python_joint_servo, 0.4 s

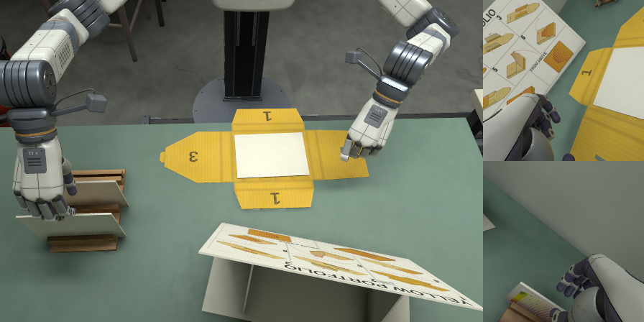R joints 87 34 -51 46 57 -77 4, 762 -383 185, 0 0 -100, 100 0 0, 24, tips 15 27 125, 21 66 126, 4 67 126, -13 67 121, -27 69 109. L joints 64 43 -47 96 68 -81 6, 607 195 91, -4 3 -100, -81 58 5, 30, tips 16 -16 107, 16 -78 107, 6 -43 74, -10 -40 66, -21 -39 60. Torso joints 565. Camera 1067 -108 832, -50 5 -86, 5 100 3
right.servo_j([1.513, 0.596, -0.885, 0.799, 1.003, -1.342, 0.072])
right.gripper.move(0.024)
right.move_thumb(0.015, 0.027, 0.125)
right.move_index(0.021, 0.066, 0.126)
right.move_middle(0.004, 0.067, 0.126)
right.move_ring(-0.013, 0.067, 0.121)
right.move_little(-0.027, 0.069, 0.109)
left.servo_j([1.110, 0.749, -0.824, 1.680, 1.193, -1.409, 0.102])
left.gripper.move(0.030)
left.move_thumb(0.016, -0.016, 0.107)
left.move_index(0.016, -0.078, 0.107)
left.move_middle(0.006, -0.043, 0.074)
left.move_ring(-0.010, -0.040, 0.066)
left.move_little(-0.021, -0.039, 0.060)
torso.move(0.565)

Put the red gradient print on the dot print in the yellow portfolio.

right.servo_j([1.502, 0.588, -0.872, 0.702, 1.005, -1.282, -0.012])
right.move_thumb(0.015, 0.028, 0.125)
right.move_middle(0.004, 0.067, 0.125)
left.move_middle(0.006, -0.043, 0.075)
